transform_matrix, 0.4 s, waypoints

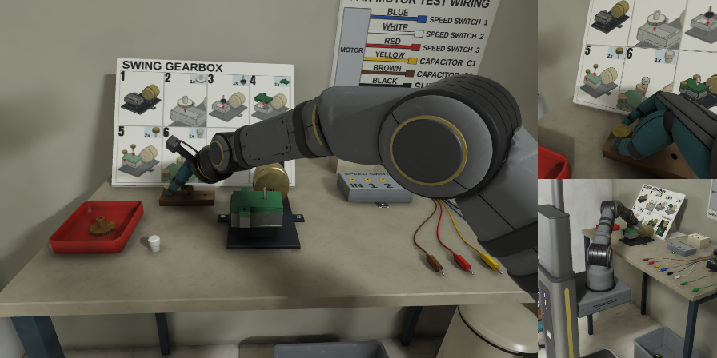R 551 472 883, 5 69 -72, 100 -4 3, 10, tips 13 23 104, 13 56 105, 5 36 62. Base. Camera -33 319 1179, 90 -8 -42, -7 -100 4
matrix: 0.010 0.999 0.051 0.551 0.720 -0.043 0.692 0.472 0.693 0.030 -0.720 0.883; gripper: 0.010; thumb: 0.013 0.023 0.104; index: 0.013 0.056 0.105; middle: 0.005 0.036 0.062
base: 0.000 0.000 0.000

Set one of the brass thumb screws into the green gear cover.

matrix: 0.010 0.999 0.051 0.552 0.720 -0.043 0.692 0.472 0.693 0.030 -0.720 0.893; gripper: 0.000; thumb: 0.014 0.036 0.100; index: 0.015 0.044 0.101; middle: 0.005 0.036 0.057
base: 0.000 0.000 -0.001
